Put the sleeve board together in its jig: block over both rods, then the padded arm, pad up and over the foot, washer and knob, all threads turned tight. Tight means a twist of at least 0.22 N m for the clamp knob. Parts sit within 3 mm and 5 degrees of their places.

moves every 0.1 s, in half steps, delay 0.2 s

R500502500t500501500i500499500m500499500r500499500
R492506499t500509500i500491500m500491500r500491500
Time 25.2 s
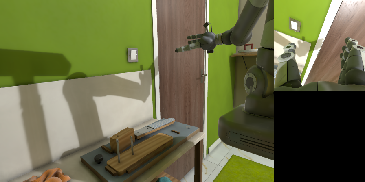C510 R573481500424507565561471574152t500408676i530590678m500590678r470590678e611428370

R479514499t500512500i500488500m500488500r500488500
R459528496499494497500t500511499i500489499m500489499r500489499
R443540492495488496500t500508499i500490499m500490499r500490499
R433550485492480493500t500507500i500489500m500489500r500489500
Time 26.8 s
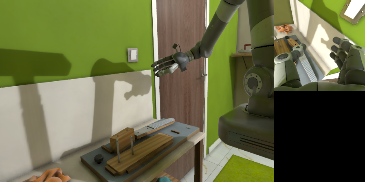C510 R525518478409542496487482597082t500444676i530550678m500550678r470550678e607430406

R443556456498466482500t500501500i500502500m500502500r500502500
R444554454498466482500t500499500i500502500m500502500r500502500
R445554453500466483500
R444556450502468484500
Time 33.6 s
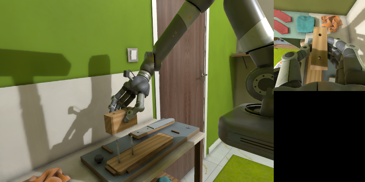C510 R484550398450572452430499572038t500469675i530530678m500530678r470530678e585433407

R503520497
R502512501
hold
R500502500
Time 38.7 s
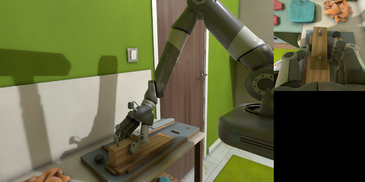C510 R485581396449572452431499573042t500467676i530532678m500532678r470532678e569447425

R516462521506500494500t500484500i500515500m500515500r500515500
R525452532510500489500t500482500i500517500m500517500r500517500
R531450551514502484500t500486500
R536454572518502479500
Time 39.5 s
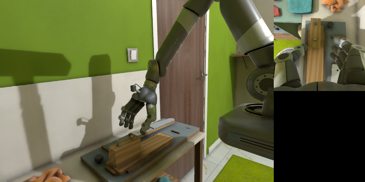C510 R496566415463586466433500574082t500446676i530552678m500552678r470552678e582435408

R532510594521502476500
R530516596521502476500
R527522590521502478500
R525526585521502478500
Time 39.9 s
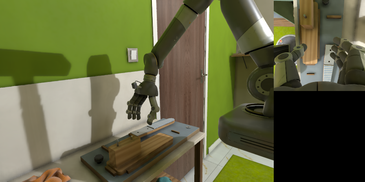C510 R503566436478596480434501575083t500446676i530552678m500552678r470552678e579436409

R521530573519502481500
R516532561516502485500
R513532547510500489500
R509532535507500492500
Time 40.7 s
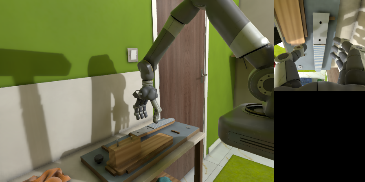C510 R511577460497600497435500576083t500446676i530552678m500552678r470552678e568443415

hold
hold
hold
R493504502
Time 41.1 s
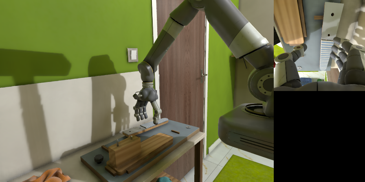C510 R511578460497600498435500576083t500446676i530552678m500552678r470552678e568443415

R483504505
R475502506
R475500506
R482500504
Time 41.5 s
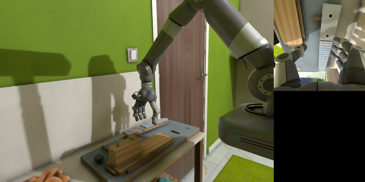C510 R507578461497600497435500576083t500446676i530552678m500552678r470552678e566444416

R489502502
R494504500
R498504499
hold
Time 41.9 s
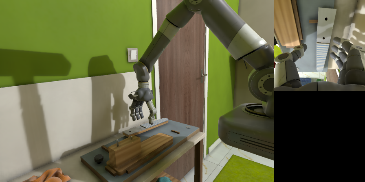C510 R504578462497600498435500576083t500446676i530552678m500552678r470552678e564445416

hold
hold
R488504504500502500500
R478504509500504500500
R478502507
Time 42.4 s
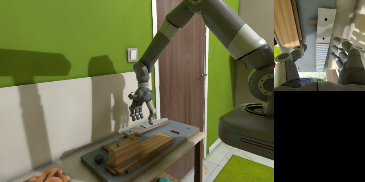C510 R503578462497600498436500577083t500446676i530552678m500552678r470552678e564446417

R483500505500502500500
R490502503
hold
hold
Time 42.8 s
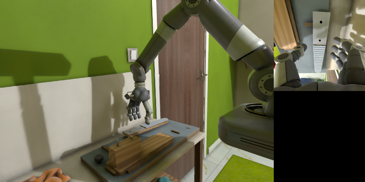C510 R500578463497600497437500578083t500446676i530552678m500552678r470552678e561448418

hold
R500508500t500505500i500496500m500496500r500496500
R500518500i500495500m500495500r500495500
R500532500499500502500t500505500i500495500m500495500r500495500
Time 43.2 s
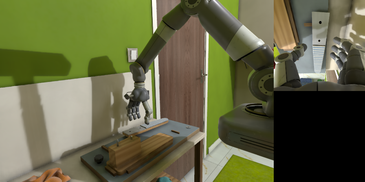C510 R500579463497600497437500578082t500447676i530552678m500552678r470552678e561448418

R500542500t500501500i500499500m500499500r500499500
R502546501t500507500i500497500m500497500r500497500
R500544500t500502500
R500534500t500507500i500496500m500496500r500496500
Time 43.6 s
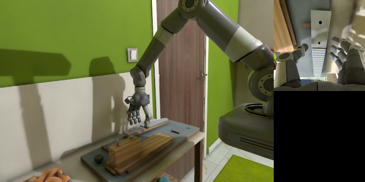C510 R500588463497600497437500578071t500453676i530547678m500547678r470547678e558451420

R500520500t500499500i500499500m500499500r500499500
R500510500t500499500
hold
hold
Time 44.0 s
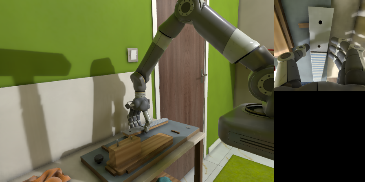C510 R499592463496600497437500578067t500454676i530545678m500545678r470545678e556453422

hold
Rt500508500i500492500m500492500r500492500
Rt500512500i500488500m500488500r500488500
Rt500512500i500488500m500488500r500488500
Rt500505499i500498499m500498499r500498499
Rt500513497i500496499m500496499r500496499
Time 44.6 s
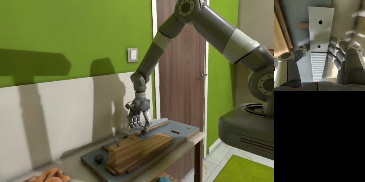C510 R499592463496600497437500578054t500460676i530537678m500537679r470537678e556453422

Rt500522494i500491498m500491498r500492498
Rt500522494i500489498m500489498r500489498
Rt500524493i500486497m500486497r500486497
hold
Rm500486497
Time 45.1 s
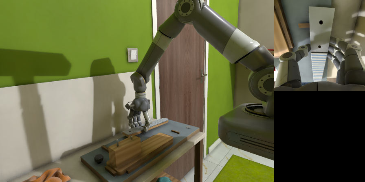C510 R499592463496600497437500578052t500462675i530537678m500537678r470537678e556453422

hold
R500494500
R501480498
R498462487
R497444471501498498500
R495432449503496499500
R491432429503496499500
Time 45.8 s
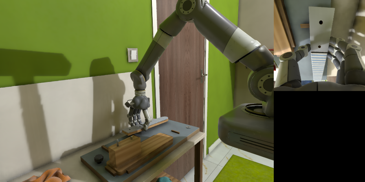C510 R499586461496600497437500577052t500462675i530537678m500537678r470537678e559449418

R488440415503496497500
R486450408502496494500
R488456404501496496500
R488460402501496496500
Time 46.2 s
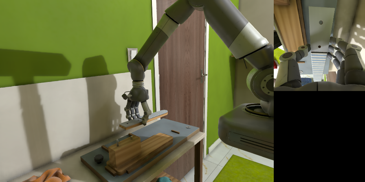C510 R497572445498600500434499576052t500462675i530537678m500537678r470537678e565441405

R489466400501496498500
R486472402
R488478409500496500500
R489484418
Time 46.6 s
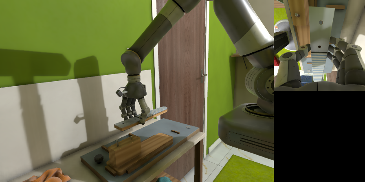C510 R494563421499600501432499574052t500462675i530537678m500537678r470537678e570437396

R491492431498498499500
R492500444498498499500
R495504460
R498508476
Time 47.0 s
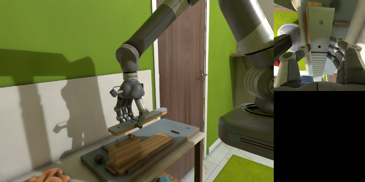C510 R492561407500600501431499572052t500462675i530537678m500537678r470537678e571436391

R500510489
R499506497
R500502500
hold
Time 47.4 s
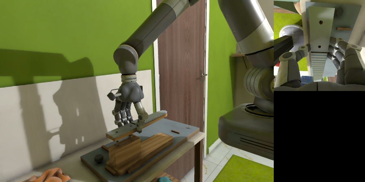C510 R491563402500600501431500572052t500462675i530537678m500537678r470537678e570436390

hold
R500500500
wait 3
R500502500
R500504500
R500506500
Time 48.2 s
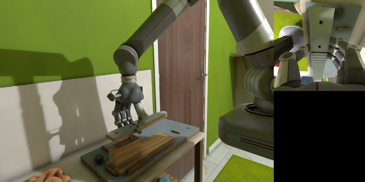C510 R491563402500600500431500572052t500462675i530537678m500537678r470537678e570437390

R503508499
R503510499
R500510500
R500510500
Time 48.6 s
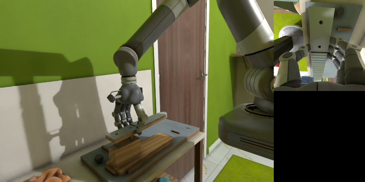C510 R491565402500600500431500572052t500462675i530537678m500537678r470537678e569437391

R500510500
R502510501
R502512501
R500512500
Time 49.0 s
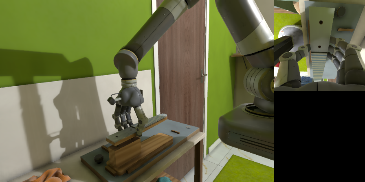C510 R491567402500600500431500572052t500462675i530537678m500537678r470537678e568438391

R500510500
R500510500
R502510501
R502510501
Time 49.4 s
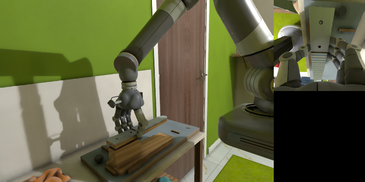C510 R491569402500600500431500572052t500462675i530537678m500537678r470537678e566438391

R500510500
R500512500
R500510500
hold
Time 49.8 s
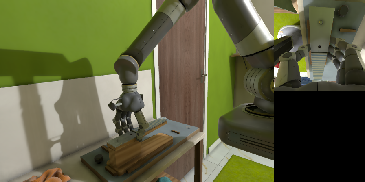C510 R491572402500600500431500572052t500462675i530537678m500537678r470537678e565439391

hold
R502506501t500519496i500495499m500489498r500495499
Rt500502504i500512503m500505503r500512503
Rt500475507i500549501m500523505r500549501
R500506500t500455503i500569490m500545501r500570490
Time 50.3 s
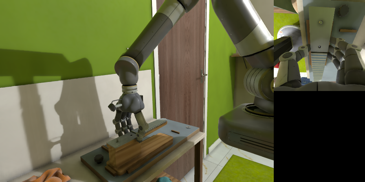C510 R491572402500600500431499572056t500461678i530544680m500541680r470544680e565439391

Rt500452498i500570476m500545497r500570476
Ri500536483r500535483
Rt500482495i500516489r500516489
Ri500508493r500509493
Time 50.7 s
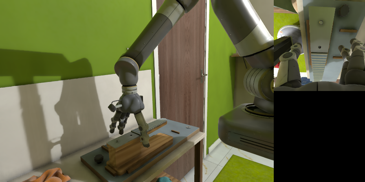C510 R491573402500600500431499572147t500416680i530617664m500586679r470616664e565439391

Rt500495497m500502499
R502494501t500505498m500493499
R503482503t500510499m500489500
R514468514500498500500t500510499m500489500
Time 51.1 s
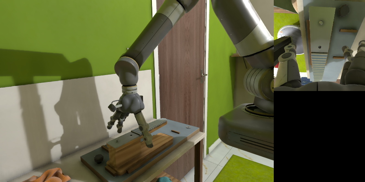C510 R491572402500600500431500572152t500411677i530624658m500588678r470624657e565439391

R529456527500496500500t500509500m500489500
R548456543500492500500t500508500m500489500
R565466557500488500500t500507500m500489500
R574480565501488498500t500506500m500489500
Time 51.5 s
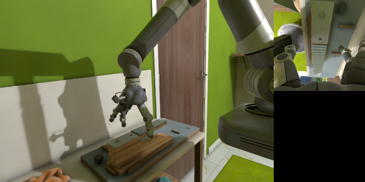C510 R497563408499600501428499570126t500423677i530624657m500572678r470625657e575435392

R578490568501486498500t500506499m500489499
R578498568501486498500t500507499m500489499
R579504571501486498500t500508499m500488500
R579508571501486498500t500509500m500487499
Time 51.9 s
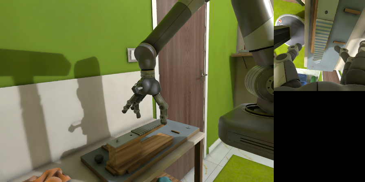C510 R514560422499600501421499562105t500430676i530624657m500558678r470625657e587431393

R577512570501486498500t500509500m500487494
R577516570501486498500t500509500m500488489
R576520567500486500500t500510500m500487484
R576526567500488500500t500510500m500489488
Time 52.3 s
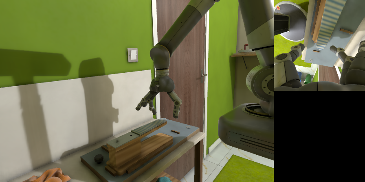C510 R534562439499600500414499551075t500441676i530624657m500540669r470625657e594429395

R576528567501488498500t500510499m500490494
R574532567501486498500t500512491m500498498
R574538567501486498500t500512487m500495500
R571544564503486499500t500512484
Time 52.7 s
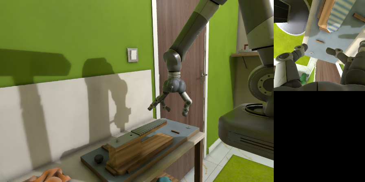C510 R548568452499600500410499543054t500453674i530624657m500530660r470625657e595430400

R566550558503486499500t500511489
R558552551500488500500t500508494e477514541
R547556542500490500500t500506498
R533554531503492499500t500495504m500498499
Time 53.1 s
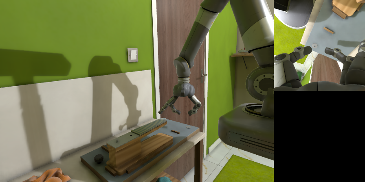C510 R563578465499600500406500534035t500467658i530624657m500526660r470625657e590433409

R523550519503496499500t500500502i500496504m500491496r500497502
R511540510t500503500i500501500m500501500r500500499
R505530504m500503501r500501499
R502518501
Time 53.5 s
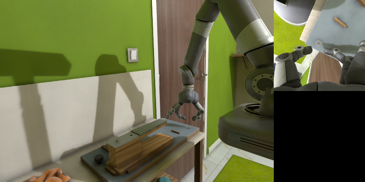C510 R568588470500600500405500530030t500468659i530623658m500521658r470622659e585437419

R500510500
hold
hold
hold
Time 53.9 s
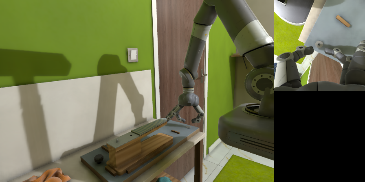C510 R568591470500600500405500530032t500471658i530624658m500526660r470625657e584438421

R500504500
R500508500
R501512498
R501514498
R500514500
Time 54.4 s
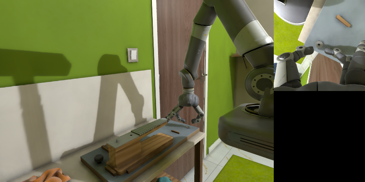C510 R568592470500600501405500530032t500471658i530624658m500526660r470625657e584439422

R500512500
R500512500
R500514500
R500514500
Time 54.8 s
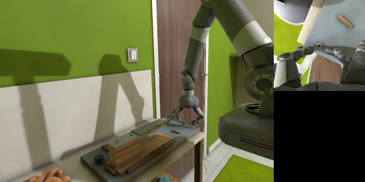C510 R568594470500600500405500530032t500471658i530624658m500526660r470625657e583440423

R500514500
R500512500
R500512500
R500514500
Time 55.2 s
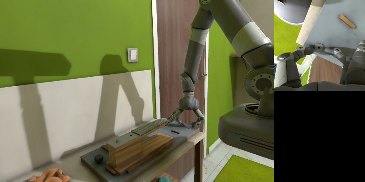C510 R568597470500600500405500530032t500471658i530624658m500526660r470625657e582441426

R501514498
R500512500
R500502500
Rt500501500
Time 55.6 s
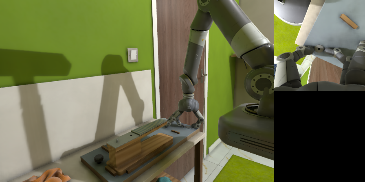C510 R568598470500600500405500530032t500471658i530624658m500526660r470625657e581442427

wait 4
Rt500502500m500498500
R500504500t500504500m500495500
R500506500t500504500
R500506500t500504500m500495500
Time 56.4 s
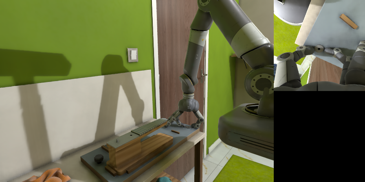C510 R568598470500600500405500530028t500473658i530624658m500525660r470625657e581442427

R500508500m500495500
Rt500503500m500495500
Rt500499500m500499500
Rt500501499i500498501m500496498r500496504
R500506500i500494505r500493506
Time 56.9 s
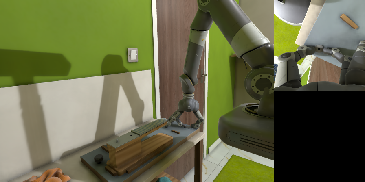C510 R568598470500600501405500530022t500475658i530624658m500521660r470625657e581442427

R500506500t500503499i500492506m500495498r500493506
Ri500493505m500496499r500492506
Ri500493505r500492506
Rr500492506
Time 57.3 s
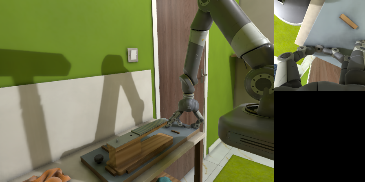C510 R568598470499600501405499530022t500474657i530617663m500520659r470618662e582442427

Ri500495504m500495498r500492506
R503506497
R503504497r500493505
R503494497
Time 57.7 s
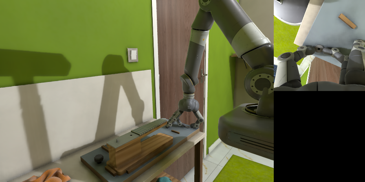C510 R568598470498600501405497530022t500475658i530614666m500520660r470614666e583442427

R499478496
R485456488
R470438477
R454432462
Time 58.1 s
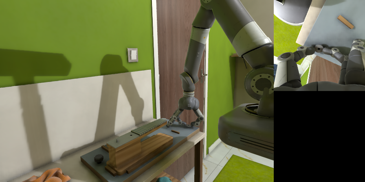C510 R567592469499600501405499530022t500475658i530611669m500520660r470609670e584439422

R441434451
R433440444
R428446440
R425454437
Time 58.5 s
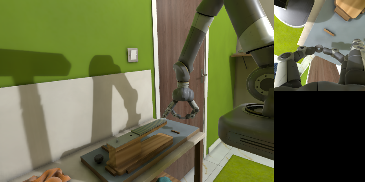C510 R555577459500600501405499530022t500475658i530610669m500520660r470608670e588432406

R424460434
R424464434
R422466432
R421468431
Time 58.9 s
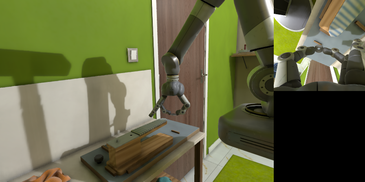C510 R538567445500600501405500531022t500475658i530610669m500520660r470608670e591430398

R423472430
R421474429
R421476429
R421480429
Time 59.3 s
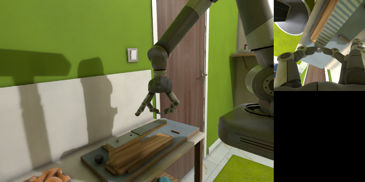C510 R518559427500600501405500530022t500475658i530610669m500520660r470608670e589430394

R420482427
R420484427
R420486427
R422492427
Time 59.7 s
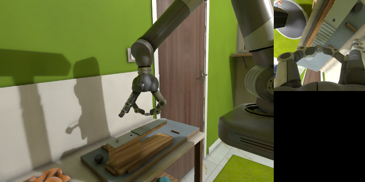C510 R503556413500600501405500531022t500475658i530610669m500520660r470608670e582432392

R424496428
R429502432
R437508439
R451518453e462518482
